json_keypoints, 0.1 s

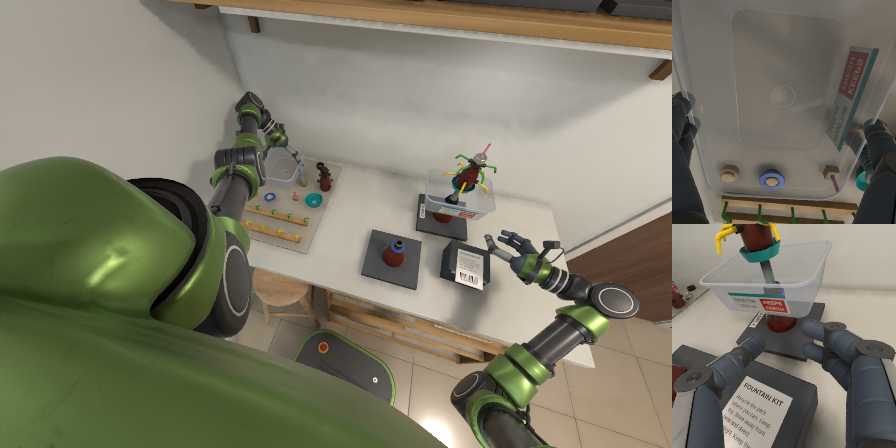R 602 -222 156, 72 61 -34, 61 -79 -12, 32, tips 0 -25 145, 12 24 147, -12 24 147. L 641 589 74, 0 0 -100, 26 -96 0, 126, tips 0 81 141, 12 -81 142, -12 -81 141. Base. Camera 96 35 720, 48 26 -84, 48 -88 0
{"right": {"points": [515.6, -294.2, 197.4, 586.0, -201.1, 159.4, 617.7, -242.2, 153.3], "thumb": [0.0, -25.3, 145.4], "index": [11.5, 24.1, 146.6], "middle": [-11.5, 24.1, 146.5]}, "left": {"points": [640.9, 589.3, 193.8, 660.6, 518.5, 74.1, 622.1, 659.4, 73.5], "thumb": [0.0, 80.9, 141.1], "index": [11.5, -81.3, 141.7], "middle": [-11.5, -81.1, 141.4]}, "base": [0.0, 0.0, 0.000]}

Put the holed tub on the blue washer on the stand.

{"right": {"points": [515.6, -294.0, 199.7, 585.9, -200.7, 161.8, 617.9, -242.1, 155.7], "thumb": [0.0, -25.2, 145.0], "index": [11.5, 24.4, 146.6], "middle": [-11.5, 24.4, 146.6]}, "left": {"points": [640.7, 589.5, 195.4, 660.4, 518.7, 75.8, 622.0, 659.3, 75.1], "thumb": [0.0, 72.8, 144.2], "index": [11.5, -74.2, 144.3], "middle": [-11.5, -75.3, 144.1]}, "base": [0.2, 0.1, 0.000]}
